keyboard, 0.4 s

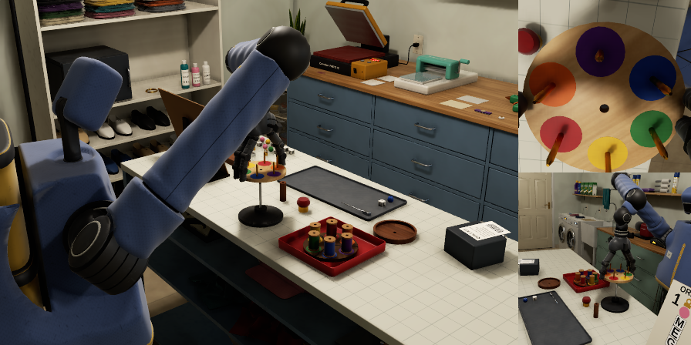R -6 724 1789, 0 100 -2, -76 -1 -65, 145, tips 0 -85 177, 15 83 179, -15 82 180. Camera 899, -1 38 92, 100 2 0

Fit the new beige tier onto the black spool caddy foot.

> a5 f11 w5 x15
